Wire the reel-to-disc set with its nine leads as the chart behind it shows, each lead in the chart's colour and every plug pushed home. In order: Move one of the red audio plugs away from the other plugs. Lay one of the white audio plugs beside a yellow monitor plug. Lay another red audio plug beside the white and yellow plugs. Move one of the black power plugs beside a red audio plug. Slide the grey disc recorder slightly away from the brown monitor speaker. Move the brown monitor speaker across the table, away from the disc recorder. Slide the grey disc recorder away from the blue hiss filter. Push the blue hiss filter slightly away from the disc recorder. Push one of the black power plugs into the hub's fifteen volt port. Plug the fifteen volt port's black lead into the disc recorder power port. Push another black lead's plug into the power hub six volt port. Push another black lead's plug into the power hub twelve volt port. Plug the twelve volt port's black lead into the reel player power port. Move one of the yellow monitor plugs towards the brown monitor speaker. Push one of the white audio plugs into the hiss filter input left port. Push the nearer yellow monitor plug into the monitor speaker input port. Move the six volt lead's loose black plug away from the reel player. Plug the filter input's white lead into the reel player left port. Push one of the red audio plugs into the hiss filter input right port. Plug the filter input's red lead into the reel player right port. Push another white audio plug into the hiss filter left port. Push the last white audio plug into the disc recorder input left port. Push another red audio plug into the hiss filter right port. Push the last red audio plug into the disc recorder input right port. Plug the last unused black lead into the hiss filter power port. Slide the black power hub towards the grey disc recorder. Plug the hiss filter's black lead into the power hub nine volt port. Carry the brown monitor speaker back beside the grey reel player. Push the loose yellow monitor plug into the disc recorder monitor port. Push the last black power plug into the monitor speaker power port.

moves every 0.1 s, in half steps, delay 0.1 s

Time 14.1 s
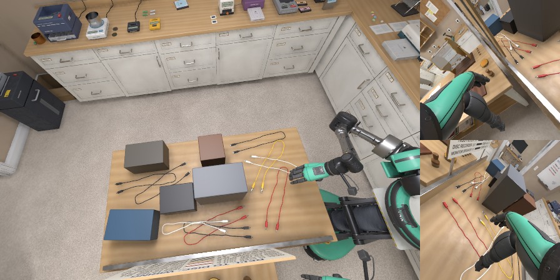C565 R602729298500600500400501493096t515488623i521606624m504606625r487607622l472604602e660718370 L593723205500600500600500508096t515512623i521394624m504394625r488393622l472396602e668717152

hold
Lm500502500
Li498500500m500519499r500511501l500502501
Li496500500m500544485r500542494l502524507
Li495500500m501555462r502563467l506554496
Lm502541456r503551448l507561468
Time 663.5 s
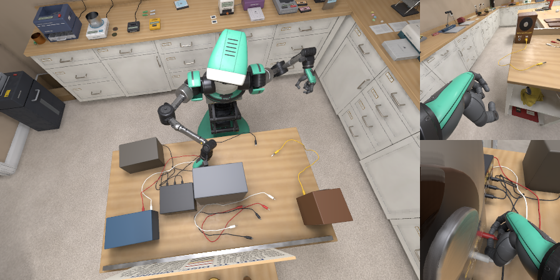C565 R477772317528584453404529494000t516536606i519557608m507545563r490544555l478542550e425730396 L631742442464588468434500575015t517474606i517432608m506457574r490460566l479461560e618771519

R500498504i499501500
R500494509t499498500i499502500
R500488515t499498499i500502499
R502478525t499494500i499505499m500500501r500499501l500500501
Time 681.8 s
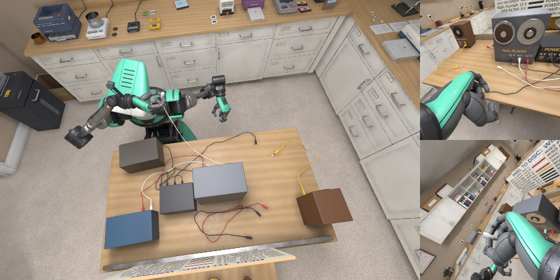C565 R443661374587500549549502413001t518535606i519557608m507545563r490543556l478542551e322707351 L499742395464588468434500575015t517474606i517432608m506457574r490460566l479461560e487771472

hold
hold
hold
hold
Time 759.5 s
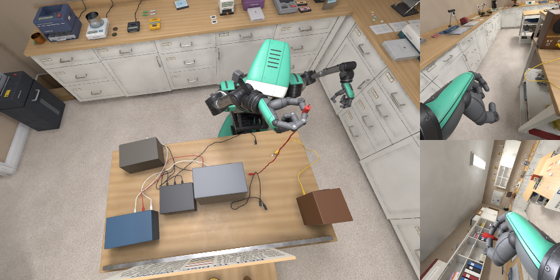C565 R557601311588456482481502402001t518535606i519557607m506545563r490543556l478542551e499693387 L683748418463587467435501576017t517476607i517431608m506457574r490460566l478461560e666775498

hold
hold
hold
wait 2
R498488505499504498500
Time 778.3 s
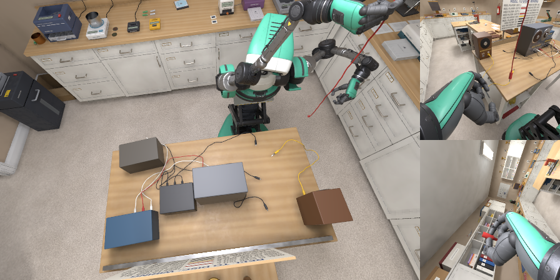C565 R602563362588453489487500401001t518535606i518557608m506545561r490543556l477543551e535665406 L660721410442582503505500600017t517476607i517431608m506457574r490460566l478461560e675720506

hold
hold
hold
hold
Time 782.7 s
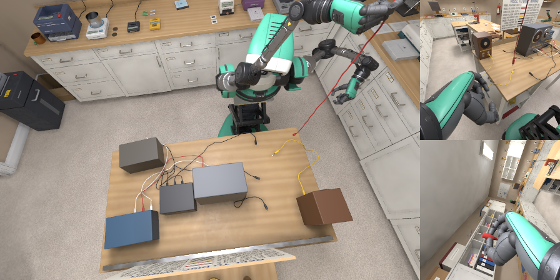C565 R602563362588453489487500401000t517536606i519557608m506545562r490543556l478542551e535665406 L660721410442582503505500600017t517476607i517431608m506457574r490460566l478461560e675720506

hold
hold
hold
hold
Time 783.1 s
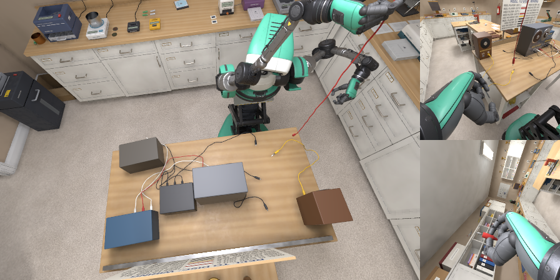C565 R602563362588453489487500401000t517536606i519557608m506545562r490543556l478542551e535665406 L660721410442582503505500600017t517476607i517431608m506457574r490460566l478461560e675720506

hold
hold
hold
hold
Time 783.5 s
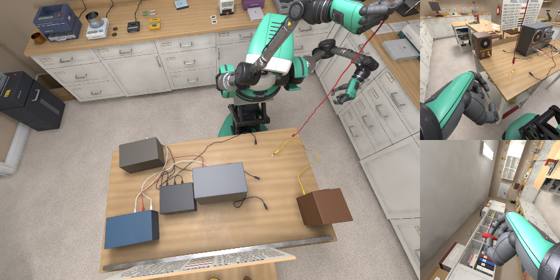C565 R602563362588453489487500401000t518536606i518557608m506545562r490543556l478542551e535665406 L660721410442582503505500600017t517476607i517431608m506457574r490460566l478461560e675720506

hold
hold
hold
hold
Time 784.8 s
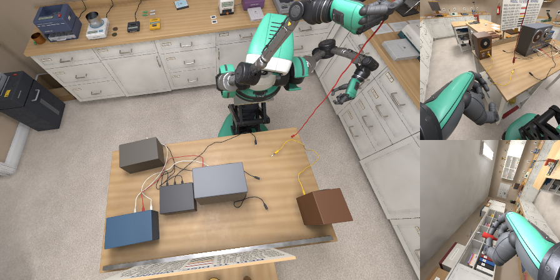C565 R602563362588453489488500401001t518535606i518557608m506545562r490543556l478542551e535665406 L660721410442582503505500600017t517476607i517431608m506457574r490460566l478461560e675720506

R536518508499492503500e501508488 L524500509500478496500
R548526510500490504500e498510486 L532500512500470496500e473510527
R552532510500488504500t502513493i503487492e499510487 L537500514499464494500e474524525
R555534511500488504500t502516491i503485490e500510491 L538500516499462494500e478530519
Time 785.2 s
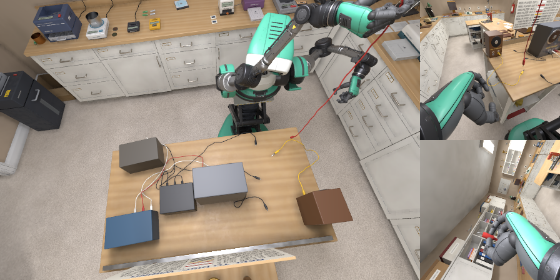C565 R612568364589456495495500400001t518535606i518557608m506545562r490543556l478542551e536667404 L667721412446584491484500599017t517476607i517431608m506457574r490460566l478461560e669722512

R557534510501488506500t502518489i504483488e501506493 L540500515502462495500e479530516
R556532513501488506500t502520487i504481486e503502497 L540500515502464495500e484526514
R556532513500488504500t503522485i505479484e504502498 L538500516502464495500e485524511
R557534510500488504500e504504500 L538502516502462495500e486526508
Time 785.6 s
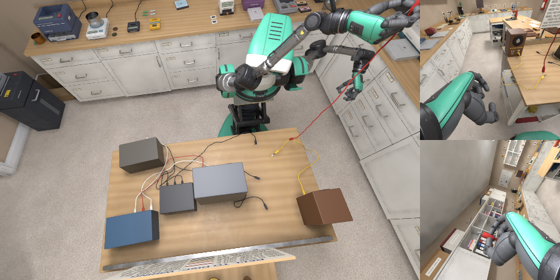C565 R622575366591459502502500400000t518536606i519557608m506545562r490543556l478542551e536667403 L674722415452585480461500592017t517476607i517431608m506457574r490460566l478461560e666726514

R555532511501488506500e507500506 L537500514501464493500e491524504
R551530511499488507500t503524483i506477482e509500505 L534500513504466494500e494520501
R539524509t503521486i505480485e509500505 L526500510503474497500e497516499
R527516506499494503500t502517490i504483489m500501499r500501499l500501499e506500504 L518500505501482497500e499512498
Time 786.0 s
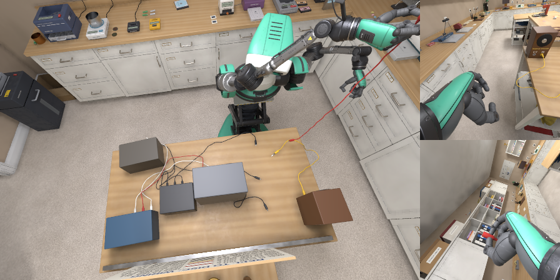C565 R634582369592462510510500401000t518536606i518557608m506545562r490543556l478542551e538668404 L682722418461587470439500579017t517476607i517431608m506457574r490460566l478461560e664732515

R512508503t501512493i503487492 L508500503501490497500e502506495
Rt501511494i503488493m500500499
Rm500499500l501500500
hold
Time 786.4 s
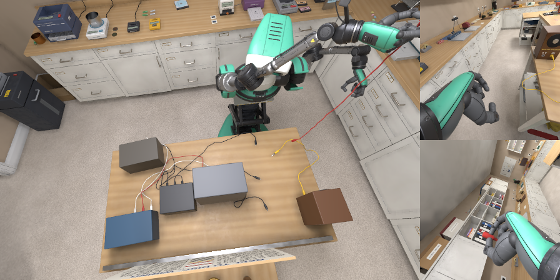C565 R636583369592463511512500401001t518535606i518557608m506545561r490544555l478543550e538668404 L684722418464588468434500576017t517476607i517431608m506457574r490460566l478461560e664734515

hold
hold
hold
hold
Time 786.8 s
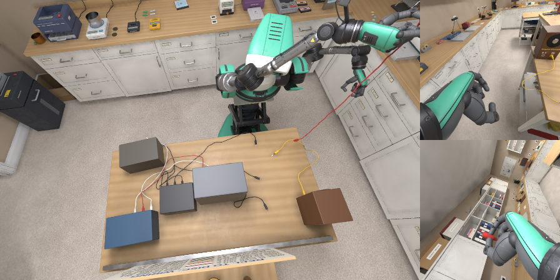C565 R636583369592463511512500401000t518535606i518557608m506545562r490544555l478542550e538668404 L684722418464588468435500576017t517476607i517431608m506457574r490460566l478461560e664733515

B500496500
B500489500
B500481500
B501473500
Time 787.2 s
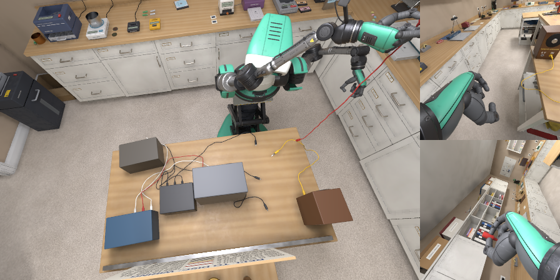C565 R635584369592463511512500401000t518535606i518557608m506545562r490544555l478542550e537668404 L682723418463588468435500576017t517476607i517431608m506457574r490460566l478461560e662733515

B501465500
R493498499 B501458500
B501452500
B501447500
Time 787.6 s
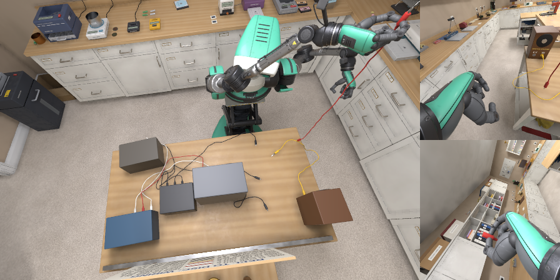C565 R616583367592463511512500401000t518535606i518557608m506545562r490544555l478542550e518668402 L663722415464588468435500576017t517476607i517431608m506457574r490460566l478461560e643734512

B501442500
B501437500
B501433501
B501431501
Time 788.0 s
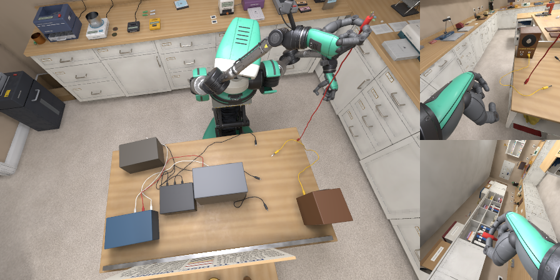C565 R594583364592463511512500401000t518535606i518557608m506545562r490544555l478542550e499668400 L641722413464588468435500576017t517476607i517431608m506457574r490460566l478461560e624734510

L498498501 B501430500
B501429500
B501430500
B501432500
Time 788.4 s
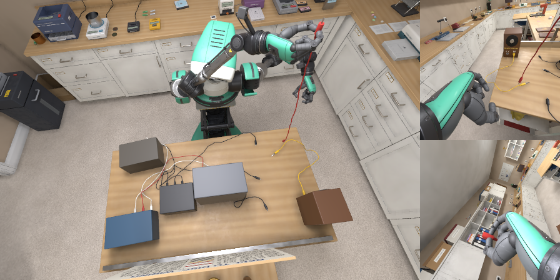C565 R564583361592463511512500401000t518535606i518557608m506545562r490544555l478542550e470668396 L612722410464588468434500576017t517476607i517431608m506457574r490460566l478461560e595734507

B501434500
B502437500
B501442500
B501447500
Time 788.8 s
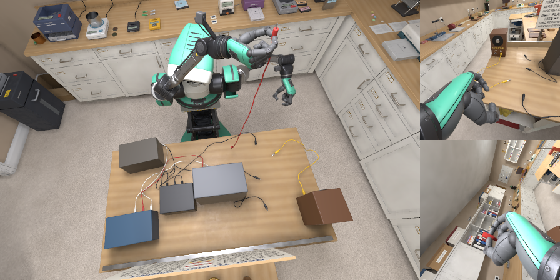C565 R537583357592463511512500401000t518535606i518557608m506545562r490544555l478542550e443668393 L585722406464588468435500576017t517476607i517431608m506457574r490460566l478461560e568734503

B501453501
B501459501
B500467500
B500474500
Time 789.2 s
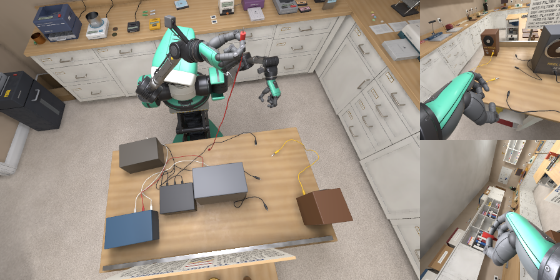C565 R516583355592463511512500401000t518535606i518557608m506545562r490544555l478542550e420668390 L564722404464588468434500575017t517476607i517431608m506457574r490460566l478461560e545734501

B501482500
B501490500
hold
hold
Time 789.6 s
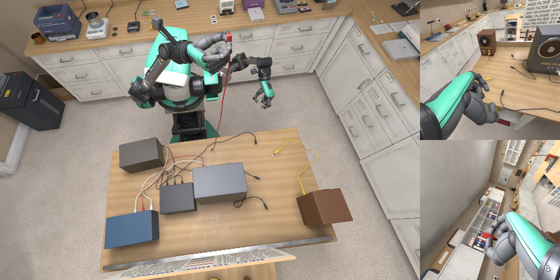C565 R511583354592463511512500401000t518535606i518557608m506545562r490544555l478542550e415668389 L559722403464588468434501575017t517476607i517431608m506457574r490460566l478461560e540733500

hold
hold
hold
hold
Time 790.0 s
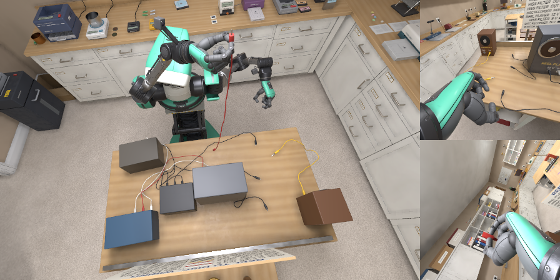C565 R513583354592463511512500401000t518535606i518557608m506545562r490544555l478542550e415668389 L560722403464588468434500575017t517476607i517431608m506457574r490460566l478461560e540733500

hold
hold
hold
hold
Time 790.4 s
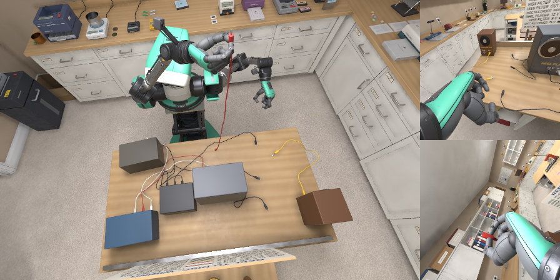C565 R513583354592463511512500401000t518535606i518557608m506545562r490544555l478542550e415668389 L560722403464588468434500575017t517476607i517431608m506457574r490460566l478461560e540733500

hold
hold
hold
hold
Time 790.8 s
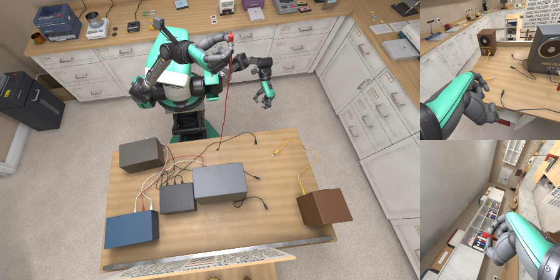C565 R512583354592463511512500401000t518535606i518557608m506545562r490544555l478542550e415668389 L560722403464588468434500576017t517476607i517431608m506457574r490460566l478461560e540733500

hold
hold
hold
hold
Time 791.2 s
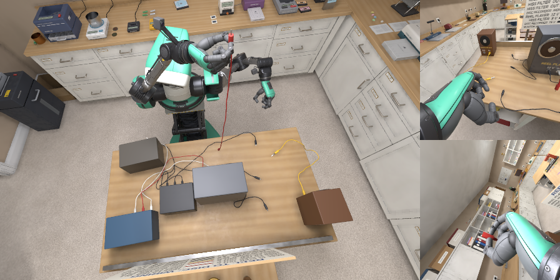C565 R512583354592463511512500401000t518535606i518557608m506545562r490544555l478542550e415668389 L560722403464588468434500576017t517476607i517431608m506457574r490460566l478461560e540733500

hold
hold
hold
hold
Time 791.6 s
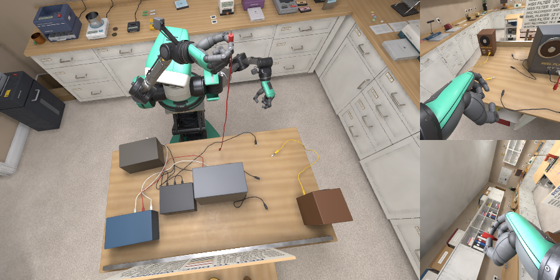C565 R513583354592463511512500401000t518535606i518557608m506545562r490544555l478542550e415668389 L560722403464588468434500575017t517476607i517431608m506457574r490460566l478461560e540733500

R500500500 L500500500
R500510496e493504499 L499510498e487490510
R500528491e486514497 L498528496e474488516
R498546490502500499500e478526494 L498544496503500501500e472506510
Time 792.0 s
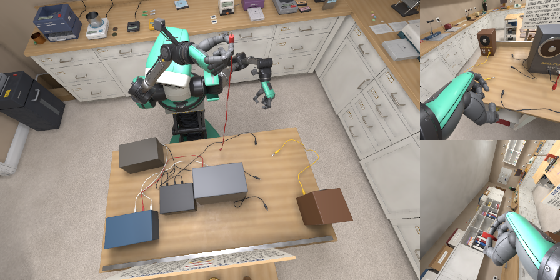C565 R513585354592463511512500401000t518535606i518557608m506545562r490544555l478542550e414668389 L560724403464588468434500576017t517476607i517431608m506457574r490460566l478461560e539733501

R499556492e473532492 L500554496e482542495
R498554496t500512493m500500501r500499501l500499501e475532493 L501552497e494566485
R501546502e485532500 L502546499e500572480
R499538507e492532506 L501540502e503572477
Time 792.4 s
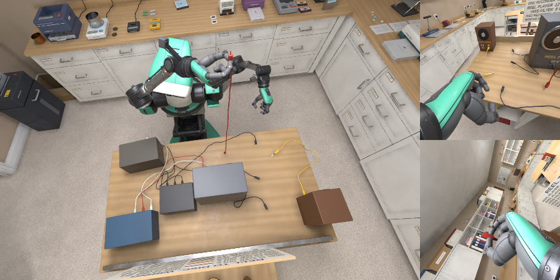C565 R513597351592462511512501401000t518535606i518557608m506545562r490543555l478542550e409674387 L560735402464588469434499575017t517476607i517431608m506457574r490460566l478461560e535739501

R499536512e492530512 L500538504e503572477
R497528512498500501500e503532516 L500530504e505566476
R497512514e514528516 L500514504499500498500e505548481
R499498513498500501500e513514510
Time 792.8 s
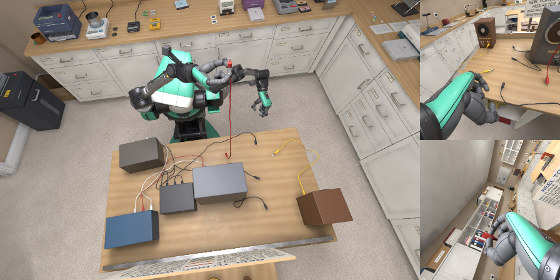C565 R512604353592463511512501401000t517535606i518557608m506545563r490543556l478541551e408681389 L560742403464588469434500575017t517476607i517431608m506457574r490460566l478461560e535754496

Re502500504 L500496504498500501500
hold
L498502501
hold
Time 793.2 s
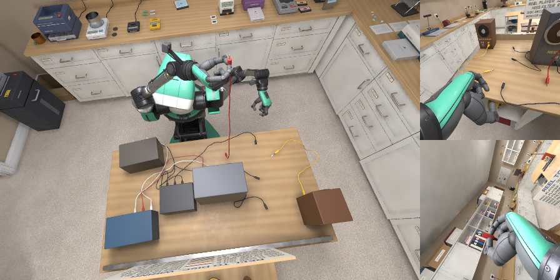C565 R512603355592463511512500401000t517535606i518557608m506545563r490543556l478541551e409682390 L560742404464587468434501575017t517476607i517431608m506457574r490460566l478461560e535757495

hold
hold
R499500503
hold
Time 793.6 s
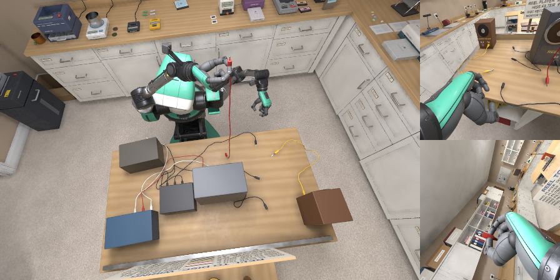C565 R513603354592463511512500401000t517535606i518557608m506545563r490543556l478541551e409683390 L560742403464588468434500575017t517476607i517431608m506457574r490460566l478461560e535757495

hold
hold
R494506501
R487512501
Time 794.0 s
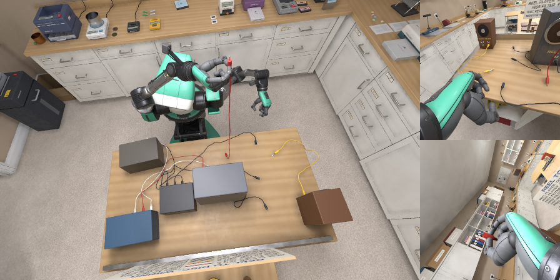C565 R512603354592463511512500401000t517535606i518557608m506545563r490543556l478541551e409683390 L560742403464588468434500575017t517476607i517431608m506457574r490460566l478461560e535757495

R476524500498500501500
R467536499499500503500
R462544497t501513493i503487492e428506470
R462544499t501515491i503485490e436516465
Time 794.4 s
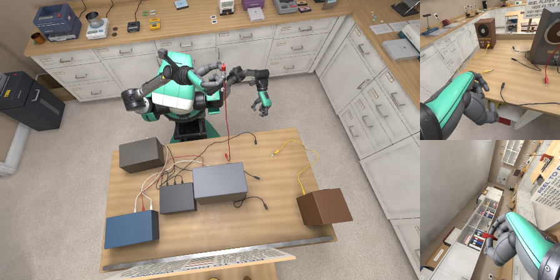C565 R507610354592464511512500401000t517535606i518557608m506545563r490543556l478541551e399681387 L560742403464587468434500575017t517476607i517431608m506457574r490460566l478461560e535757495

R464544498499500503500t502518489i504482488e443522459
R463544501500500504500t502520487i504480486e446524461
R461548502500498504500t503522485i505479484e450532456
R461554500500498504500t503524483i505477481e454544450
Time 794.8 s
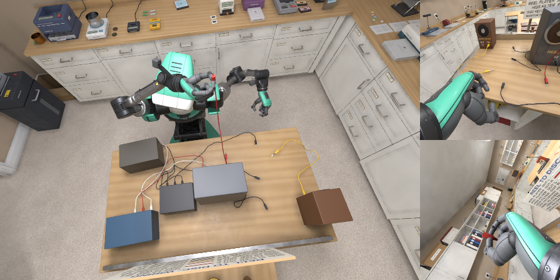C565 R499619354593465511512500401000t517536606i519557608m506545563r490543556l478541551e386685379 L560742403464587468434500575017t517476607i517431608m506457574r490460566l478461560e536757495

R462560497499498507500e456552449
R462566497498498510500e459556450
R461572500499498512500e455558457
R459572501499498512500
